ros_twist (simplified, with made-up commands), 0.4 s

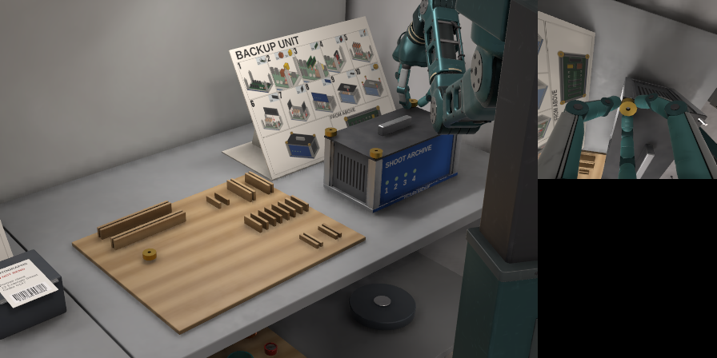R 659 -78 142, 0 0 -100, -98 -21 0, 24, tips 0 -20 151, 18 11 151, -17 10 151. Base. Camera -926 557 816, 87 -17 -46, -19 -98 -1

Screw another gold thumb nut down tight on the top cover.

twist: {linear: {x: 0.000, y: 0.000, z: 0.000}, angular: {x: 0.00, y: 0.02, z: 2.04}}
gripper: {position: 0.013}
thumb: {thumb_x: 0.000, thumb_y: 0.014, thumb_z: -0.004}
index: {index_x: -0.019, index_y: -0.009, index_z: -0.008}
middle: {middle_x: 0.022, middle_y: -0.013, middle_z: -0.010}
cmd_vel: {linear: {x: 0.000, y: 0.000}, angular: {z: 0.000}}
